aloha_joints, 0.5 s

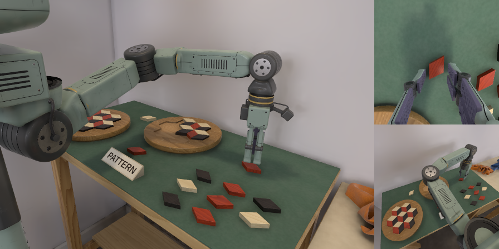R joints -12 106 86 92 74 93 -12, 659 -312 916, 0 0 -100, -93 -36 0, 42. Torso joints 615. Base. Camera 21 -563 1270, 73 56 -38, 62 -79 3
[-0.209, 1.847, 1.506, 1.613, 1.294, 1.622, -0.213, 0.35, 0.615, 0.000, 0.000, 0.000]

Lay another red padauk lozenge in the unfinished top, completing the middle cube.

[-0.213, 1.812, 1.542, 1.637, 1.330, 1.582, -0.222, 0.35, 0.615, 0.000, 0.000, 0.000]
